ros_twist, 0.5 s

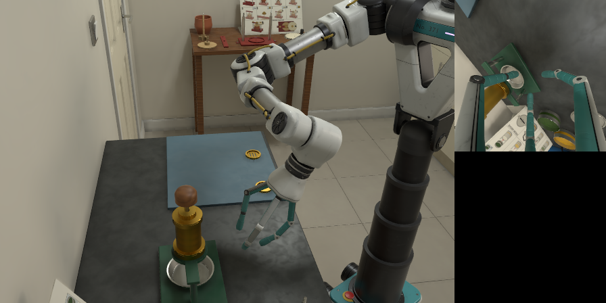R 590 -40 118, 42 -21 -88, 0 97 -23, 60, tips 0 -37 200, 31 18 199, -31 18 199. Base. Camera 1084 532 831, -51 -68 -53, -80 60 0

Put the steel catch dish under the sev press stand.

finished: true
